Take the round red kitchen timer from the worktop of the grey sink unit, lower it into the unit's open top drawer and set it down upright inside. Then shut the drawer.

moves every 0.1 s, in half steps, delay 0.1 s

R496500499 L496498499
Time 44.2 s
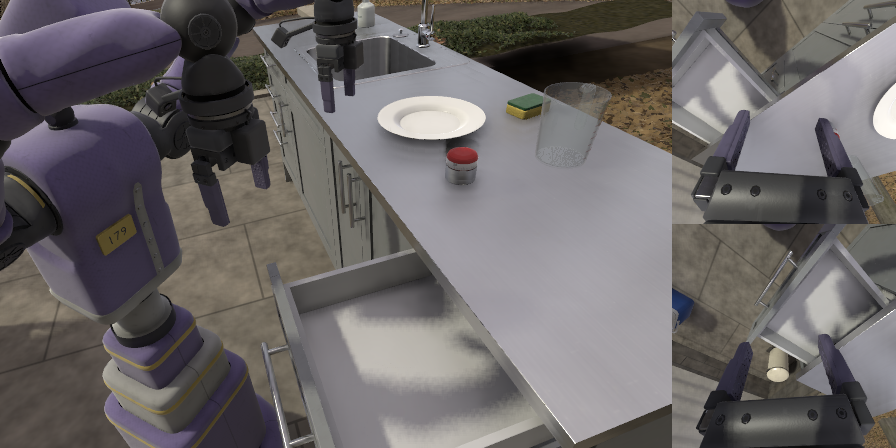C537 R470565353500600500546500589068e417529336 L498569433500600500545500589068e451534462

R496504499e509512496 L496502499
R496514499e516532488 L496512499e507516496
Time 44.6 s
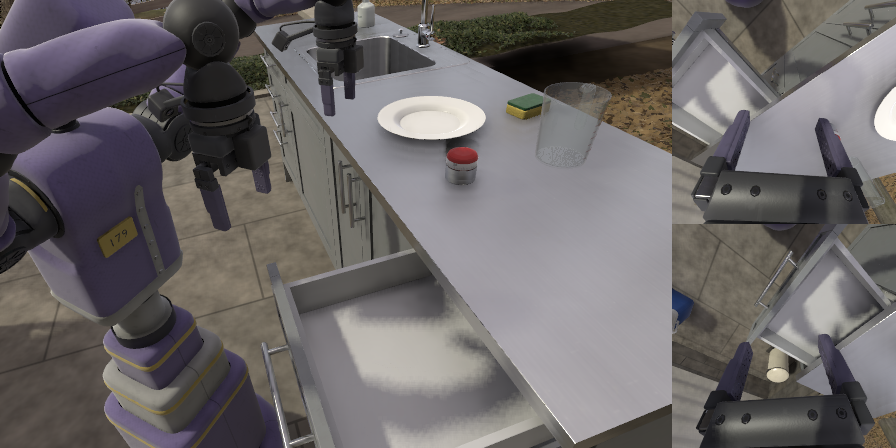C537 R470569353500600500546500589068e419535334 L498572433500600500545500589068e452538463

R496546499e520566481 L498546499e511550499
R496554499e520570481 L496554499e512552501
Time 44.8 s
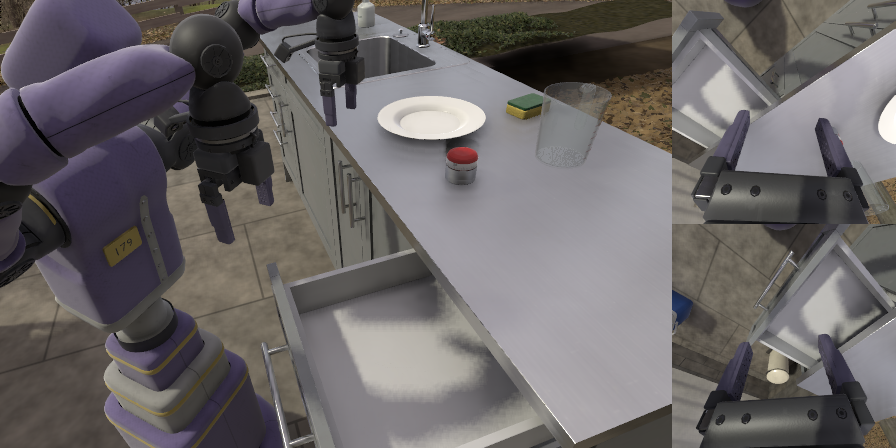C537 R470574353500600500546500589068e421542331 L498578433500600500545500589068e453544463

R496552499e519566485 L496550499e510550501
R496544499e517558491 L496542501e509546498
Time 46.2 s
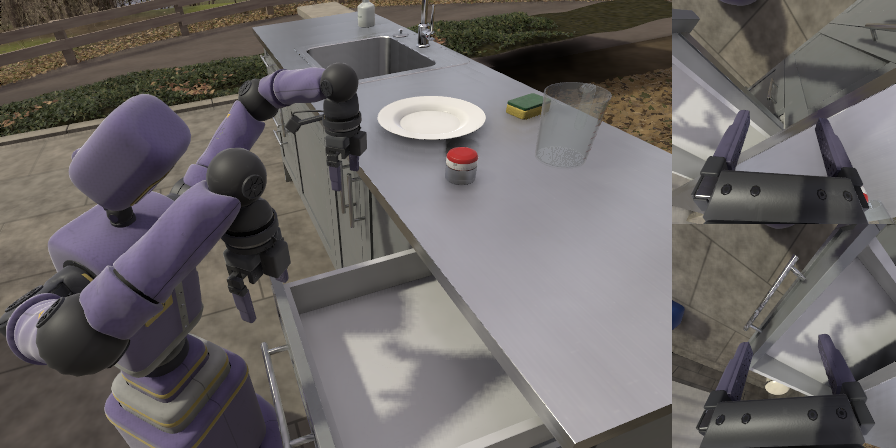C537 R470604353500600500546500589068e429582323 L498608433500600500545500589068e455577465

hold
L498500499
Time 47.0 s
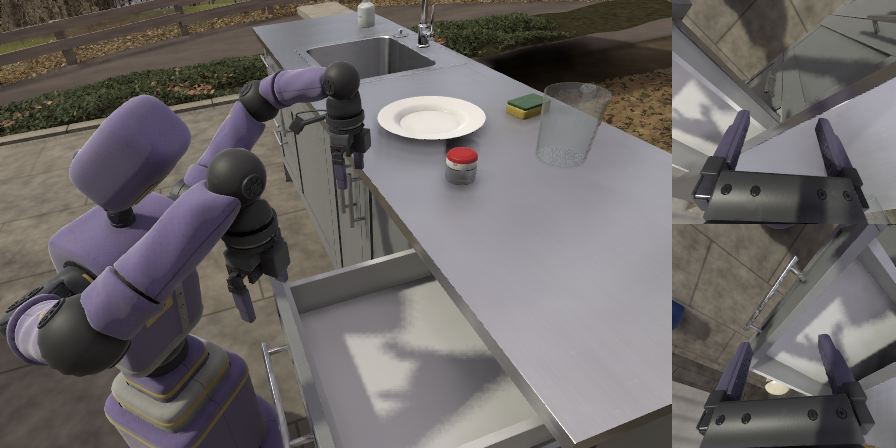C537 R470604353500600500546500589068e430582324 L504607435508600497541500591068e455578466

L561490518488484471500
L563488521490484470500
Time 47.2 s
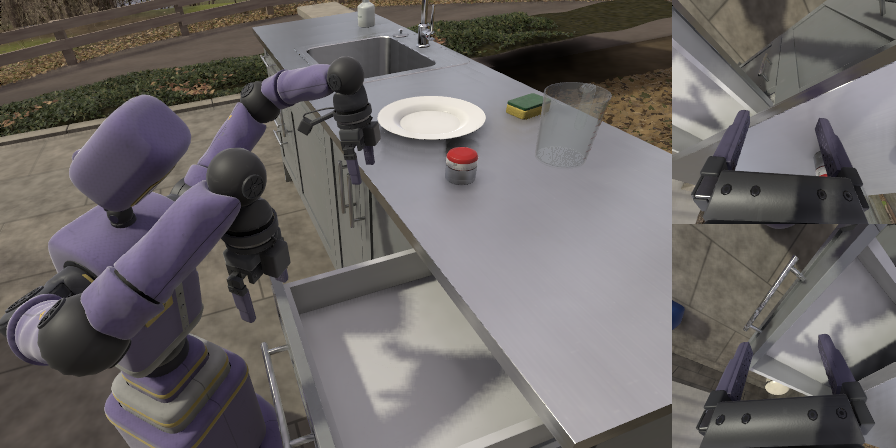C537 R470604353500600500546500589068e430582324 L509606436516599493537501593068e455578466

L565488521491484468500
L565488519491482468500
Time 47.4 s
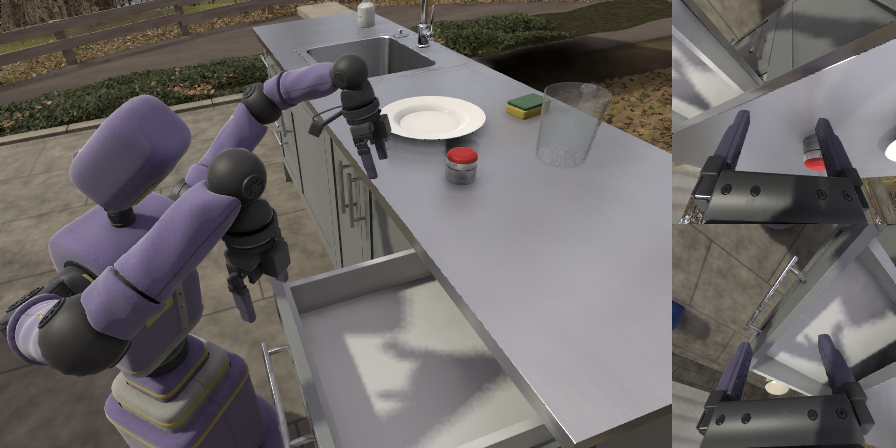C537 R470604353500600500546500589068e429582324 L519605439530595490530500595068e456580467

L565486521493482469500
L565484521493484467500
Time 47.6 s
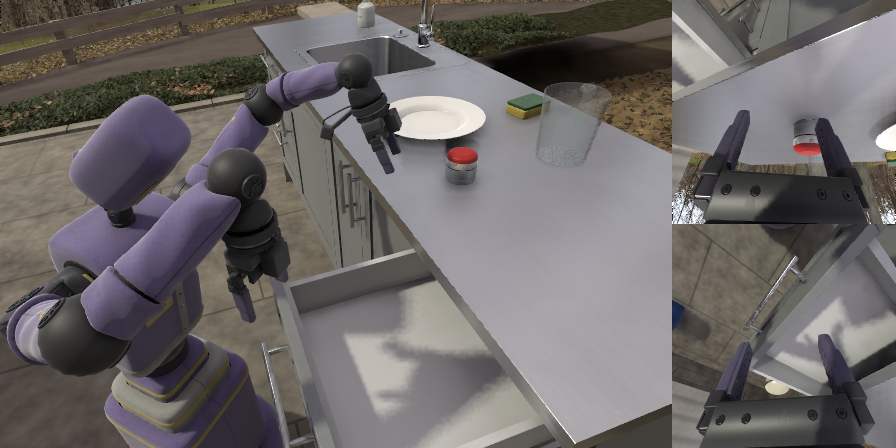C537 R470604353500600500546500589068e429582324 L524604441539592490525500597068e457580467

L563486521495484467500
L558486521496484470500
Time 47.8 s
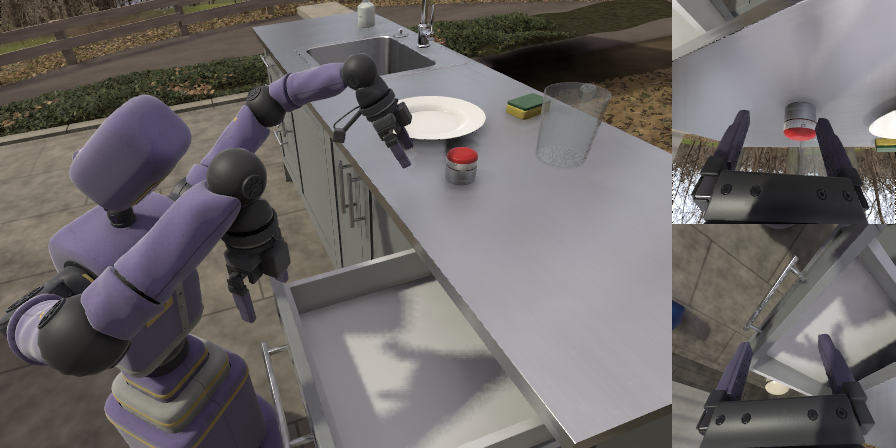C537 R470604353500600500546500589068e429582324 L532602443550586490519500598068e458581466

L545488515497488476500
L530490511497492482500
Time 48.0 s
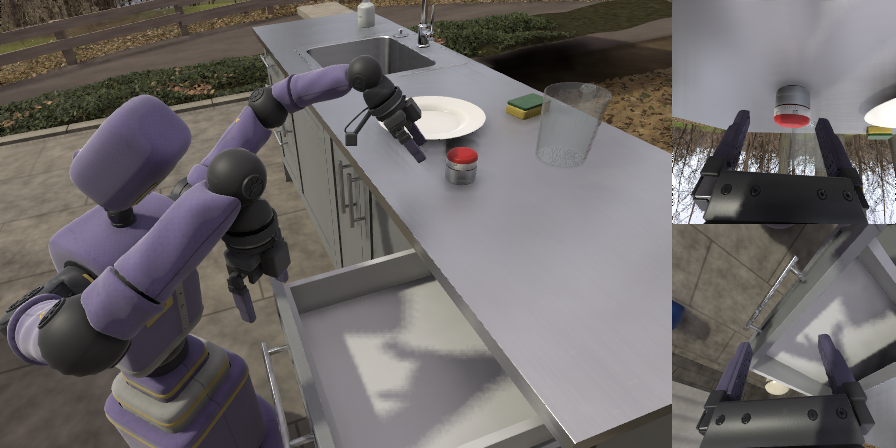C537 R470604353500600500546500589068e429582323 L538601446559580492513500599068e459581466

L515494506499494489500
hold
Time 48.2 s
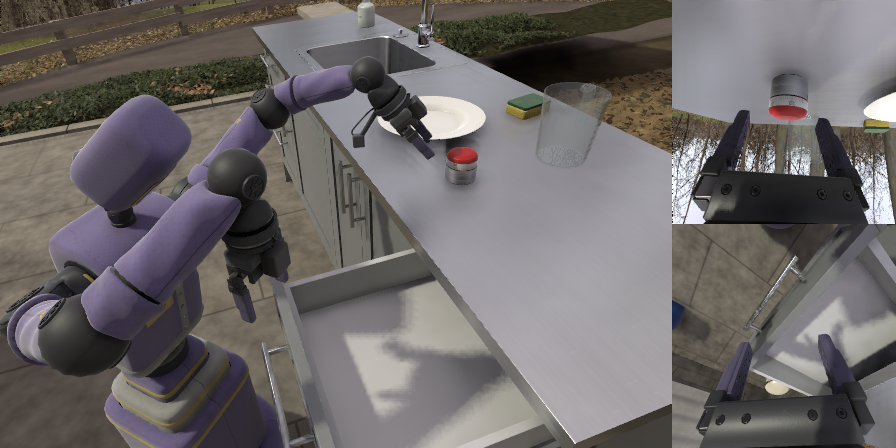C537 R470604353500600500546500589068e429582323 L541600447563577493511500599068e460582466

L496498499501500498500
L496498499
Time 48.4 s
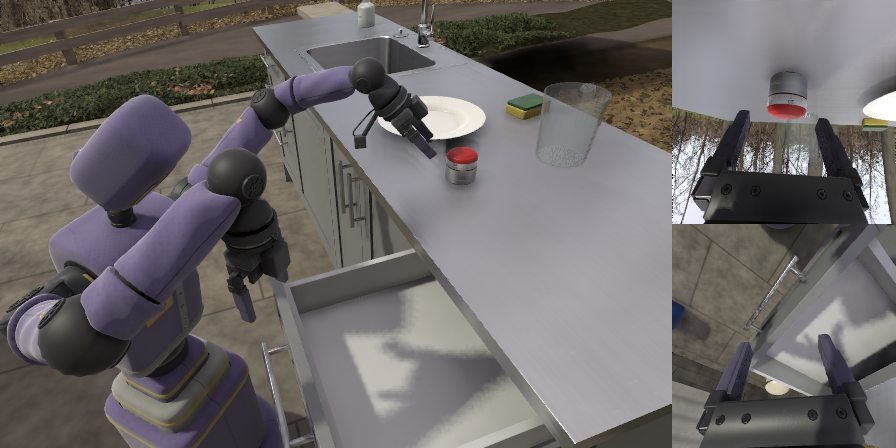C537 R470604353500600500546500589068e429582323 L542600447564576494510500600068e460582465

hold
L508506502
L526516505
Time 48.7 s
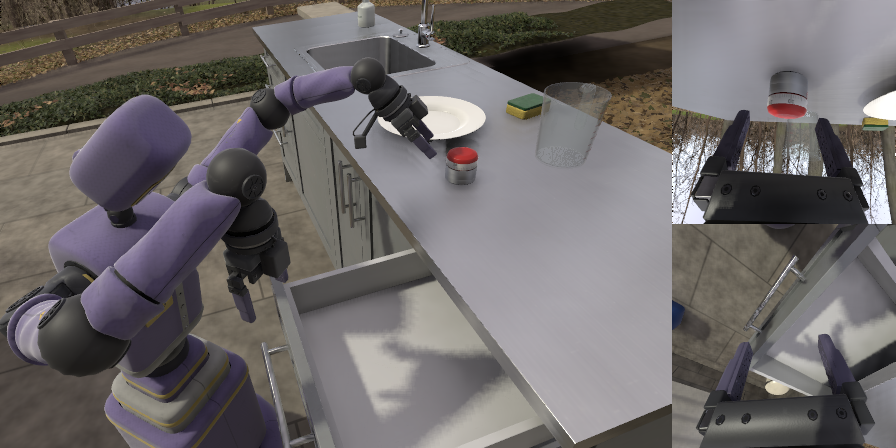C537 R470604353500600500546500589068e429582323 L542600447564576493510500599068e460582466

L539530503
L546544499
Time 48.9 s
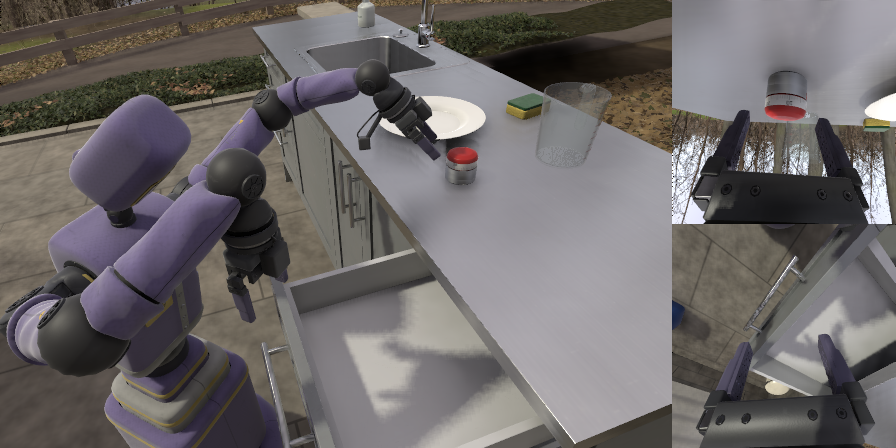C537 R470604353500600500546500589068e429582323 L545602447564576493510500599068e462582464

L543544496
L537538494
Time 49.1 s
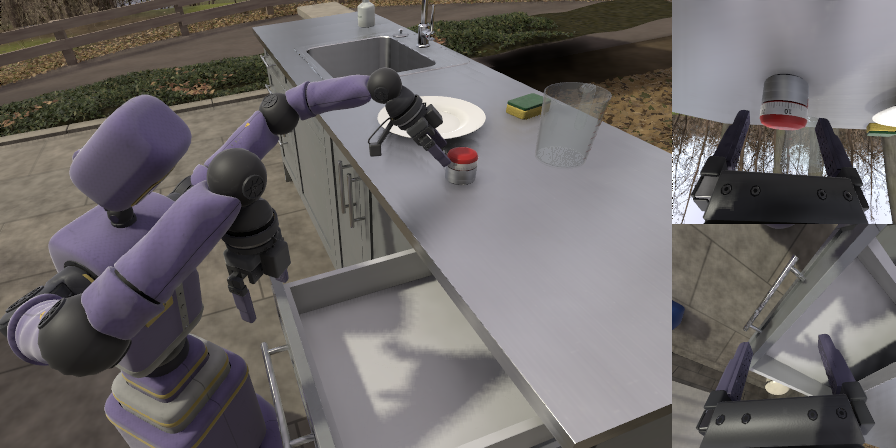C537 R470604353500600500546500589068e429582324 L551607448564577494510500599068e466584461

L531528494
L524520497
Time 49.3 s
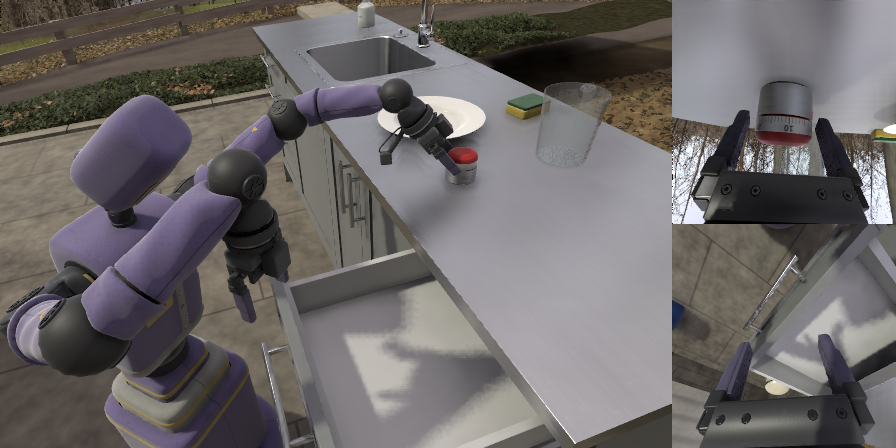C537 R470604353500600500546500589068e429582323 L556612447564577494510500599068e469585457

L511512497
L501504498
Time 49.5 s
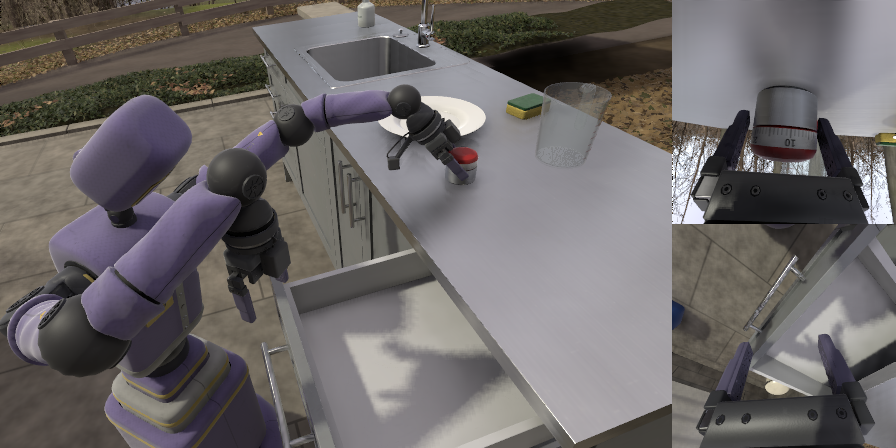C537 R470604353500600500546500589068e429582323 L559614447564577494510500599068e472587454

L494498498
L492498498500500500460
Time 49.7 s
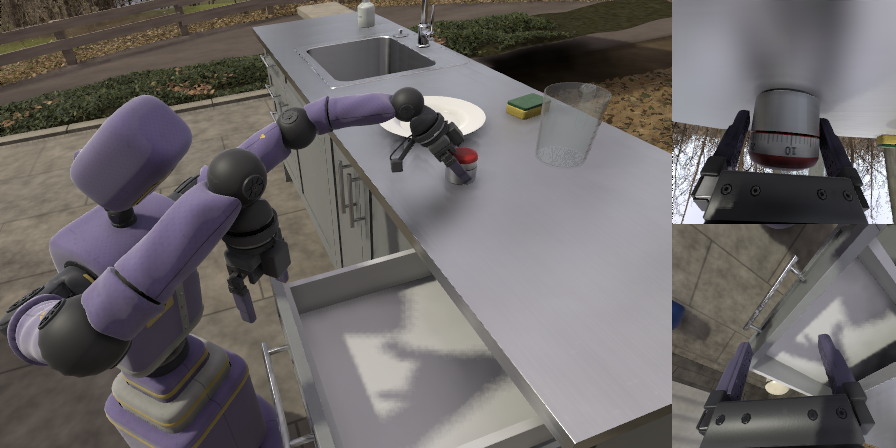C537 R470604353500600500546500589068e429582323 L560615447564576493510500599068e473588453

L494498498500500500460
L494498498500500500460
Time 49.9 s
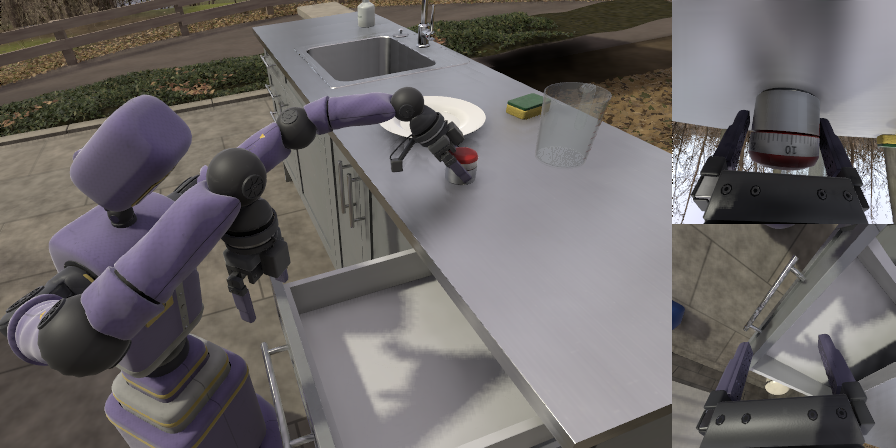C537 R470604353500600500546500589068e429582323 L560615447564576493510500599068e473588453

L492498498500500500460
L492498498501500498490
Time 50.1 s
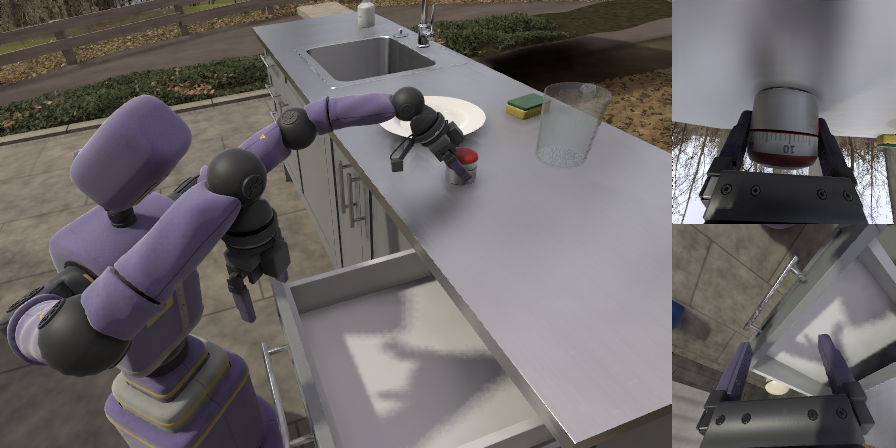C537 R470604353500600500546500589068e429582323 L560615447564576493510500599061e473588453

L491488495501500498490
L490474493500500500490
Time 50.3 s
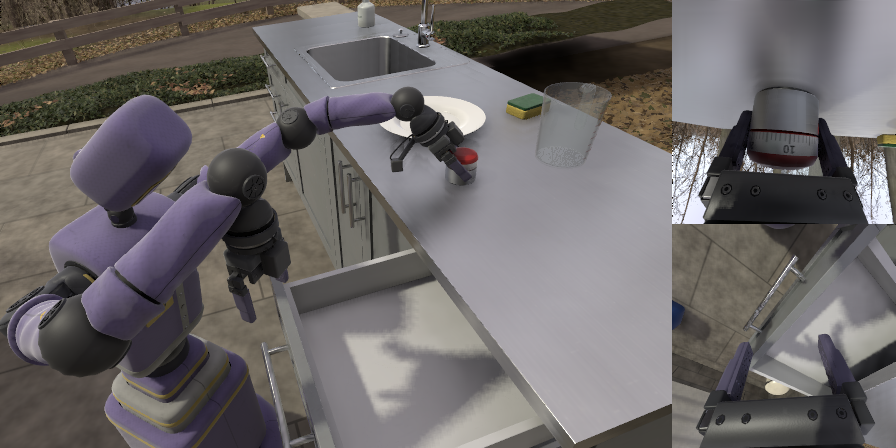C537 R470604353500600500546500589068e429582323 L560615447564576493510500599061e473588453

L490466491
L488470490
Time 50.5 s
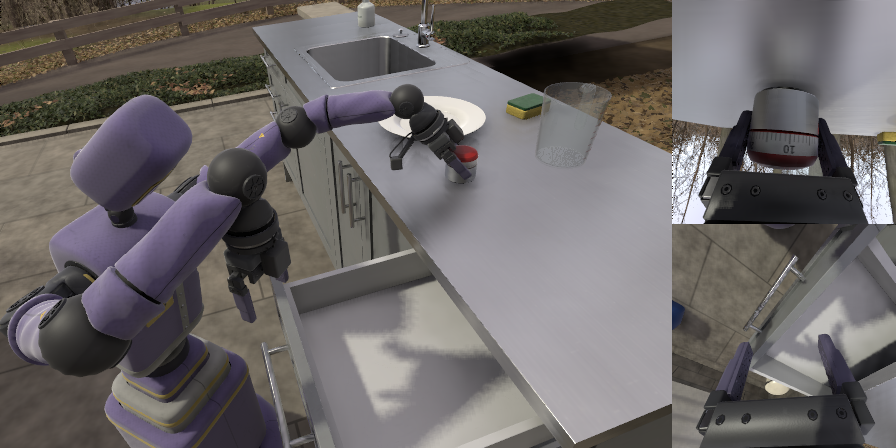C537 R470604353500600500546500589068e429582323 L560611446564576493510500599061e473586451

L490480493
hold
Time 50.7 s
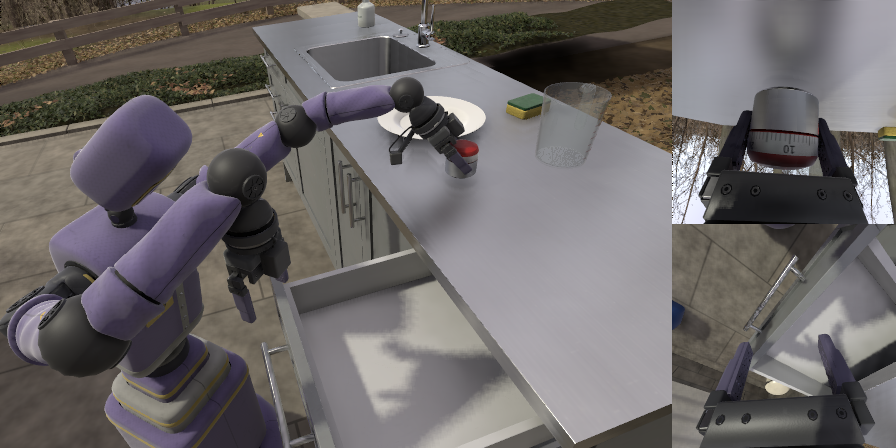C537 R470604353500600500546500589068e429582323 L559608445564576493510500599061e473585451

hold
hold
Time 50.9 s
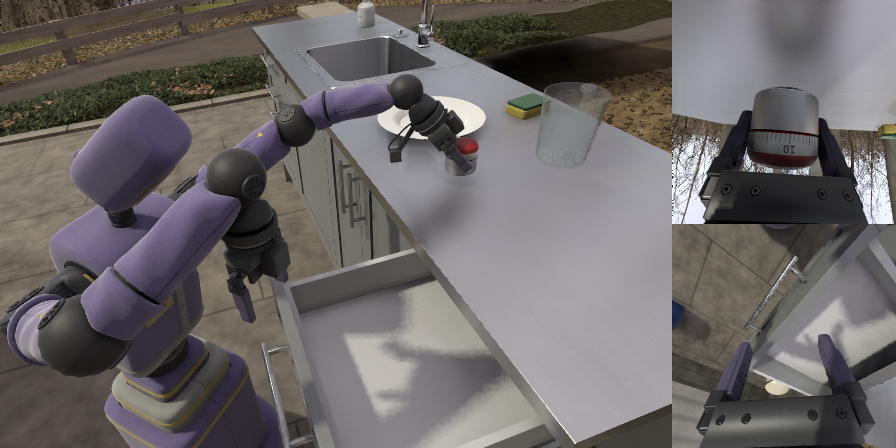C537 R470604353500600500546500589068e429582323 L559608445564576493510500599061e473585451

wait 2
L480496477
L465496450500502500500
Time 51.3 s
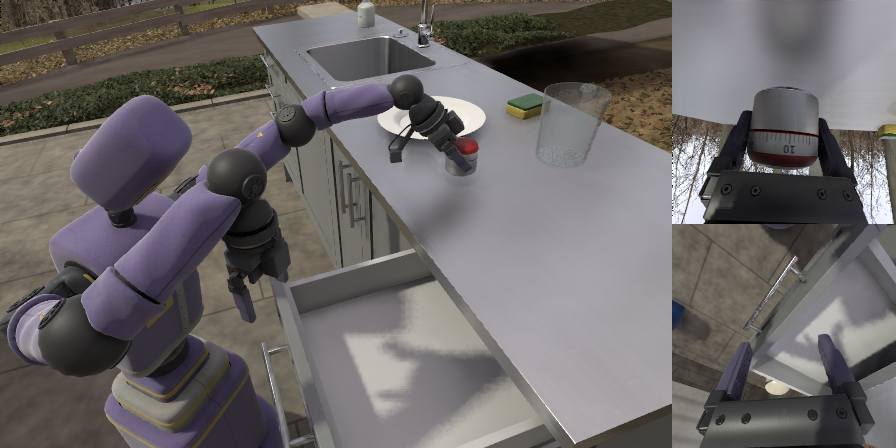C537 R470604353500600500546500589068e429582323 L559608445564576493510500599061e473585451

L452496428500504500500
L444496413500504500500
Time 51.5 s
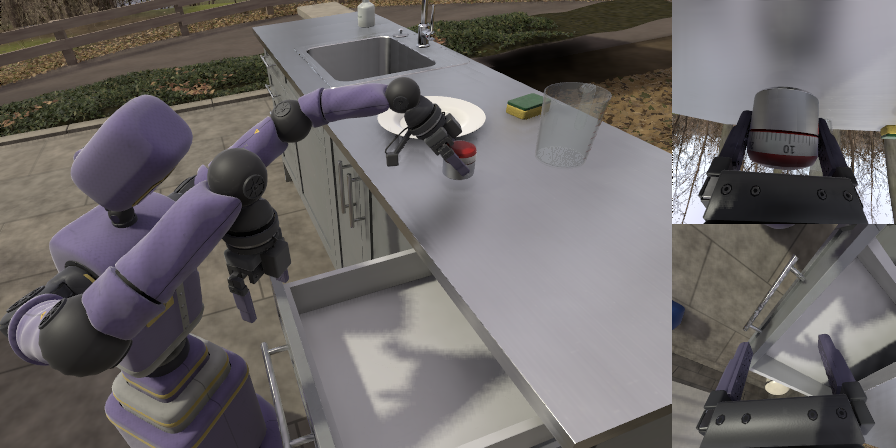C537 R470604353500600500546500589068e429582323 L556608440564576493511500599061e470583453

L440496405500504500500
L439496403500504500500
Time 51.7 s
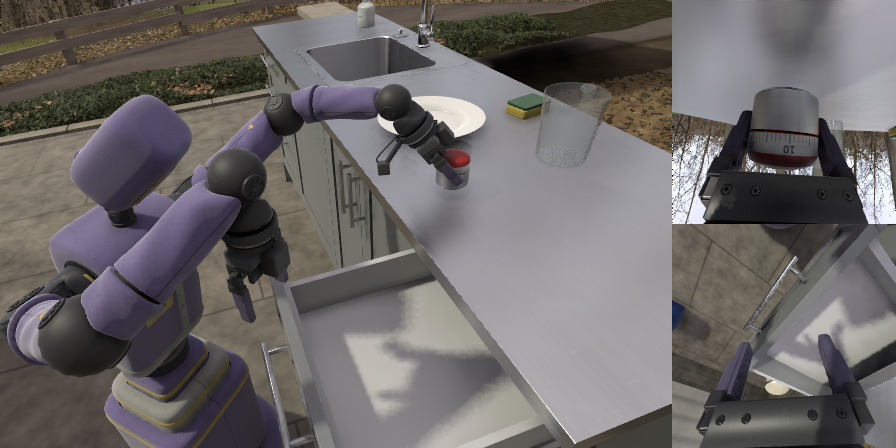C537 R470604353500600500546500589068e429582323 L551608430565576493512500599061e467580455

L439496403499506502500
L441496403e505488470
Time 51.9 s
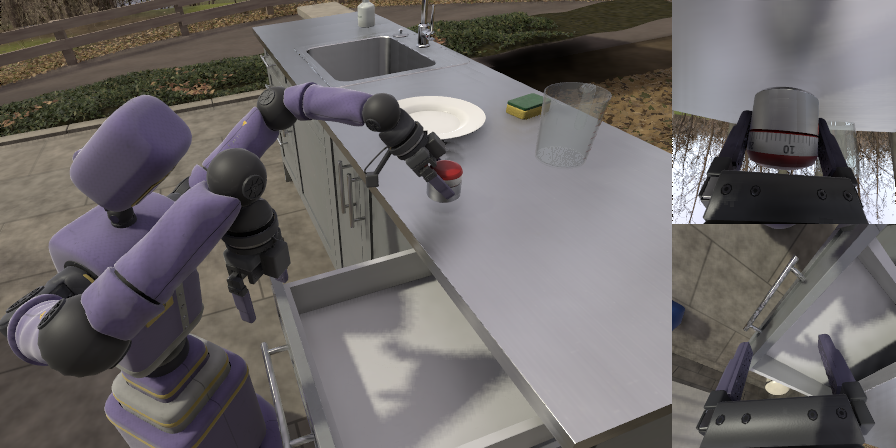C537 R470604353500600500546500589068e429582324 L543608417565576492514499599061e465574452

L441496403500504500500e515500469
L443496404500506500500e521502464
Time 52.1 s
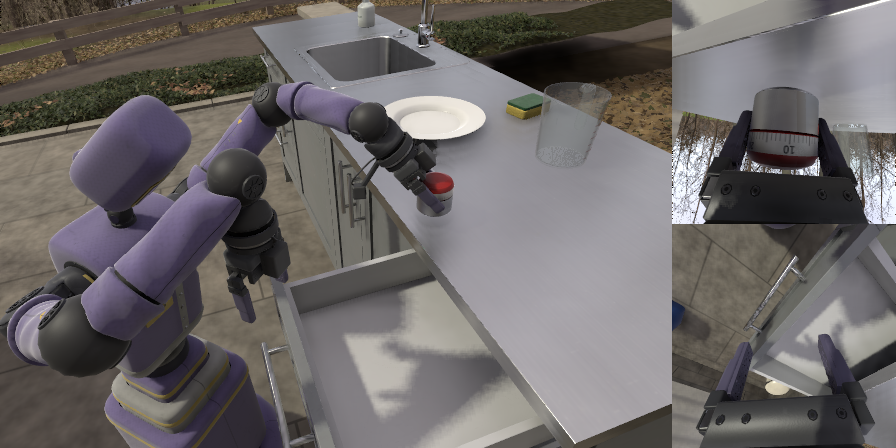C537 R470604353500600500546500589068e430582324 L538607409564576491515500599061e465574451

L443496402e523502457
L443502404498504499500e525506449
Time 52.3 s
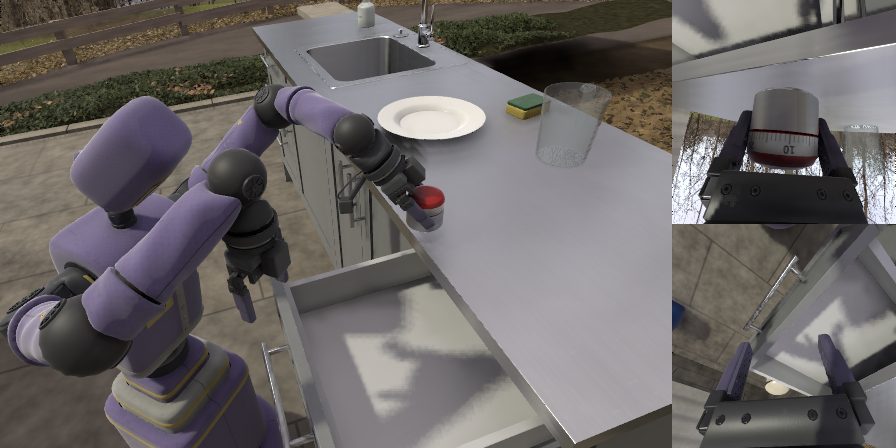C537 R470604353500600500546500589068e430582324 L532607398564576490517499599061e466574447

L447524411498506499500e529516450
L455548426e536530456
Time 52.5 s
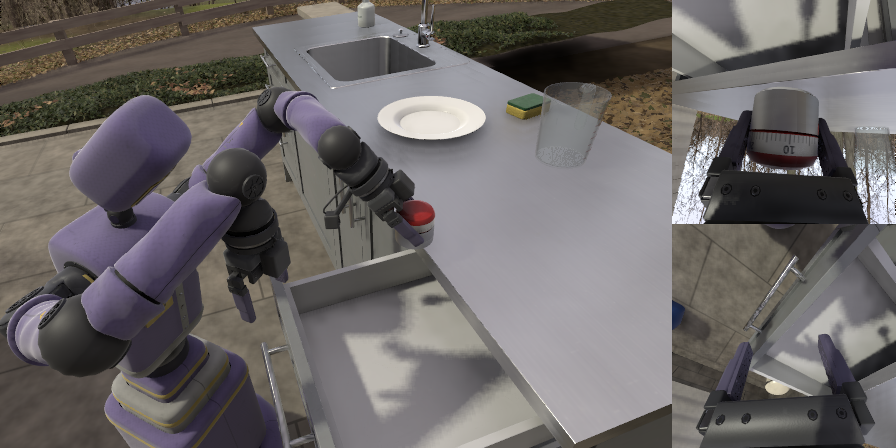C537 R470604353500600500546500589068e430582324 L526607387564576489518499598061e469574442

L470576454499502502500e540546470
L485600479e539558487
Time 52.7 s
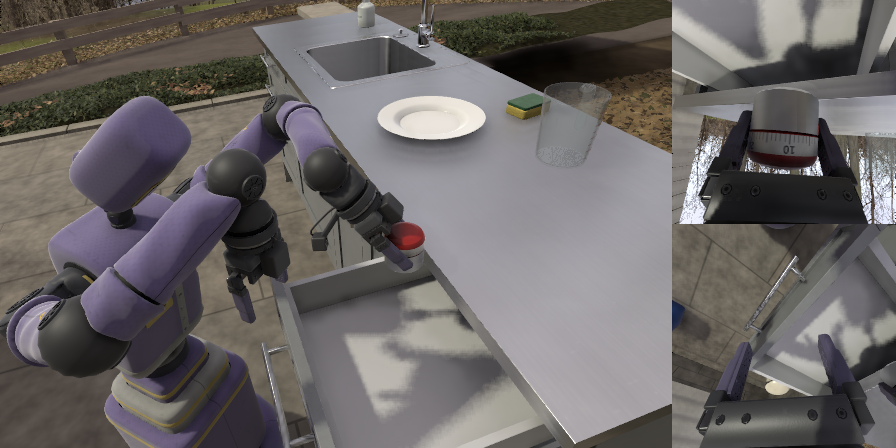C537 R470604353500600500546500589068e430582324 L521613379564576488519500598061e472577438

L493608494e533556493
L496604501e526548491
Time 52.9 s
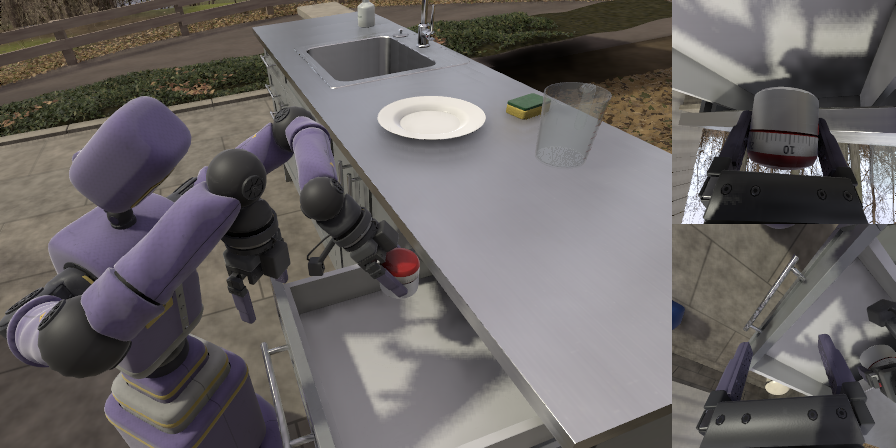C537 R470604353500600500546500589068e430582324 L520624376564576488519500598061e476583437

L496592501e520540487
L496576501e517536484
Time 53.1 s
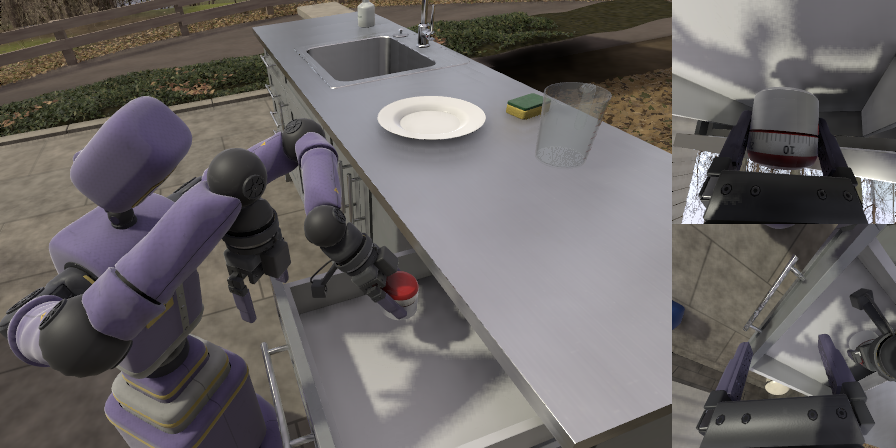C537 R470604353500600500546500589068e430582324 L520636376564576487519500598061e479588437

L496552501
L496532501
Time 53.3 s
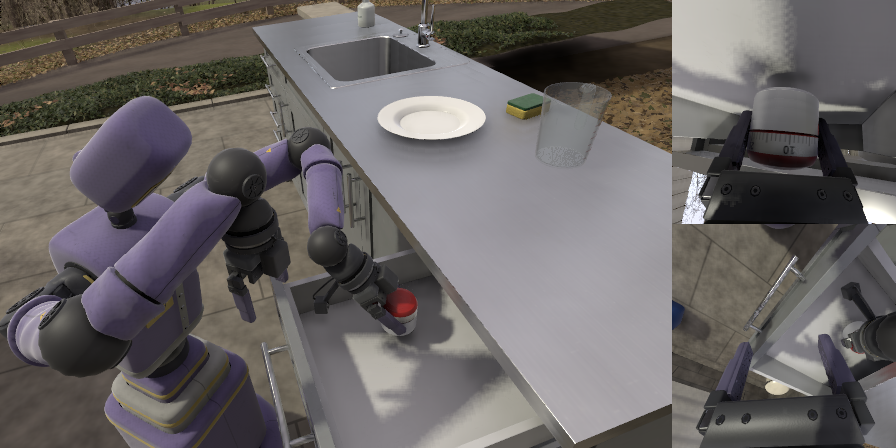C537 R470604353500600500546500589068e430582324 L520645376563576487519500598061e481592435

L496516501
L496506499500500500510
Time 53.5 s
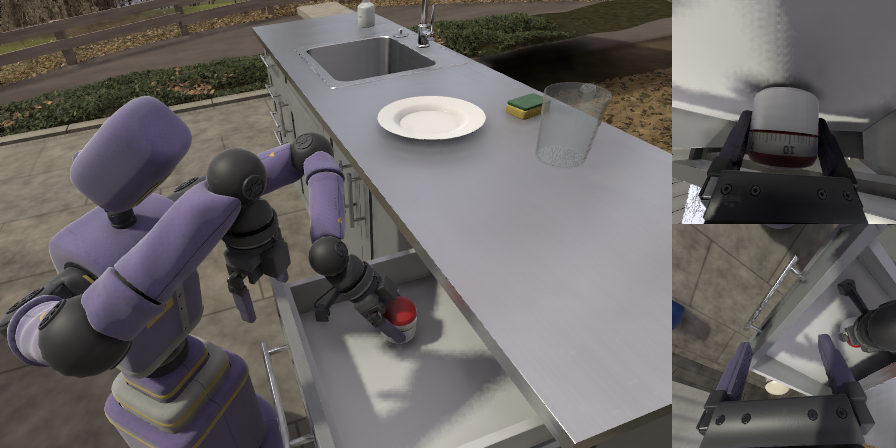C537 R470604353500600500546500589068e430582324 L520649376563576487520500598061e481593435

hold
hold
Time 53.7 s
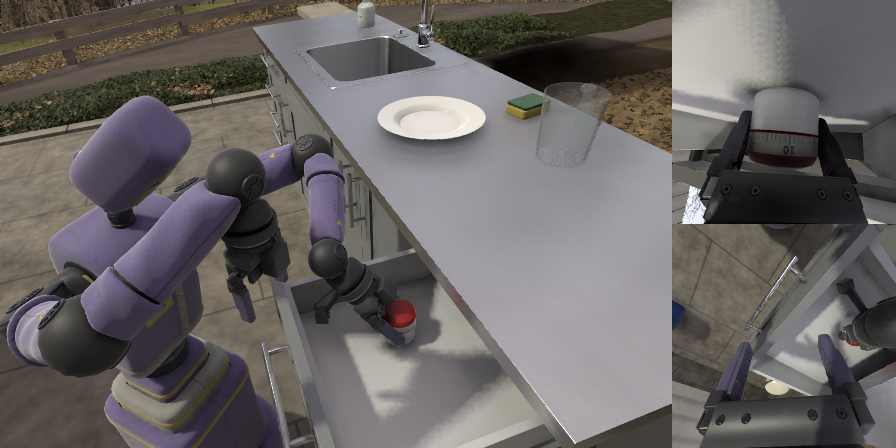C537 R470604353500600500546500589068e430582324 L520650376564576487520500598061e481594435

hold
L498498501
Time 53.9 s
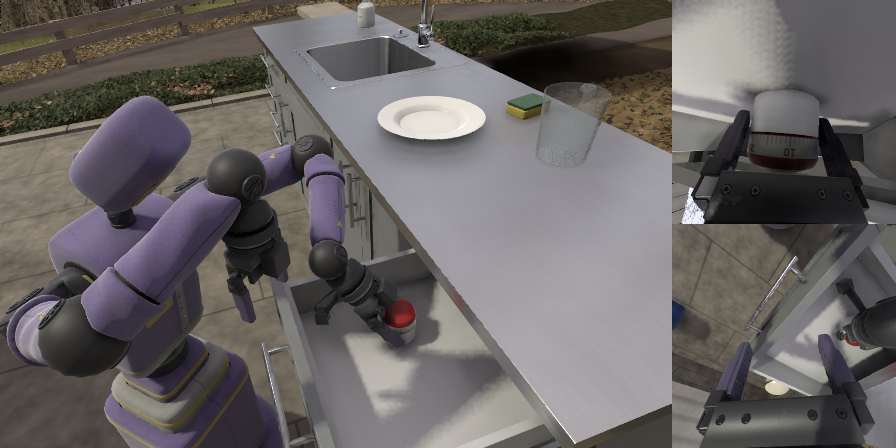C537 R470604353500600500546500589068e430582324 L520650376563576487520500598068e481594434

hold
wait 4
L494496500
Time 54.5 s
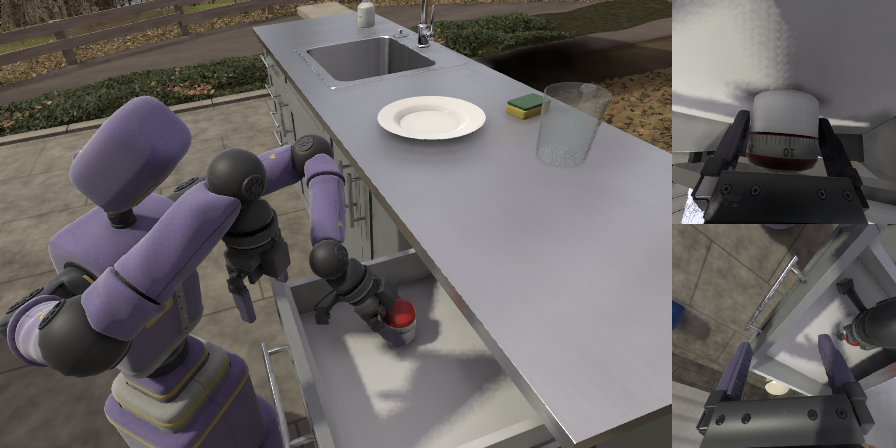C537 R470604353500600500546500589068e430582324 L520650376563576487520500598068e481594435

hold
hold
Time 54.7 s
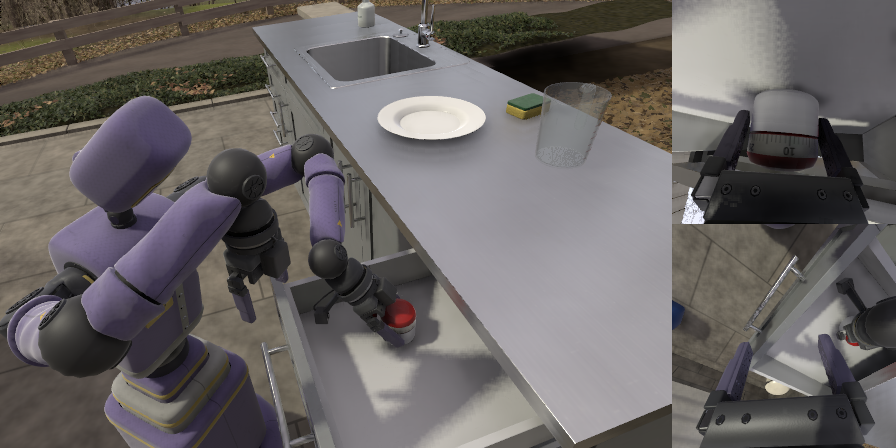C537 R470604353500600500546500589068e430582324 L520650376563576487520500598068e481594435

hold
L493476502
L489452503
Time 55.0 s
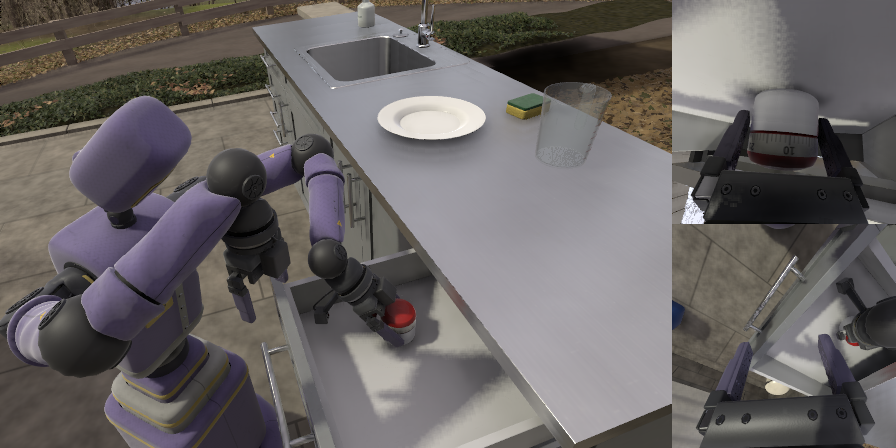C537 R470604353500600500546500589068e430582324 L520650376563576487520500598068e481594435

L485430502
R494502500501498498460 L482414503
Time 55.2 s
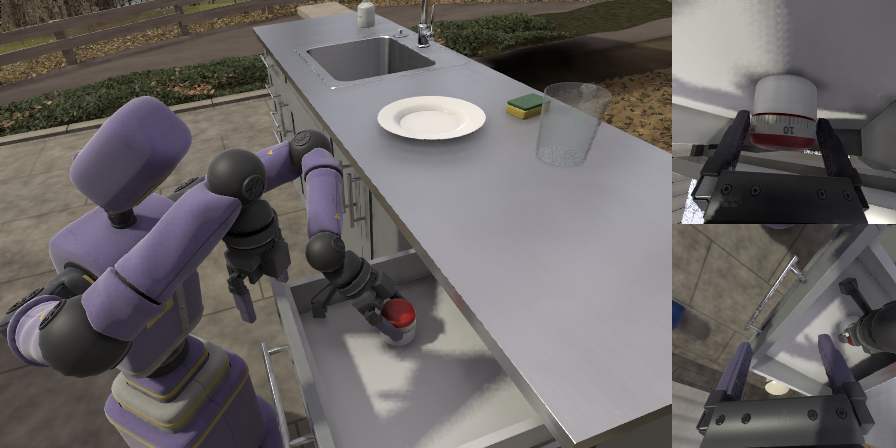C537 R470604353500600500546500589068e430582324 L518643377563576487520500598068e479589437

R485514502499492498460e493504488 L481406507
R472530504497484495460e482502476 L479406515
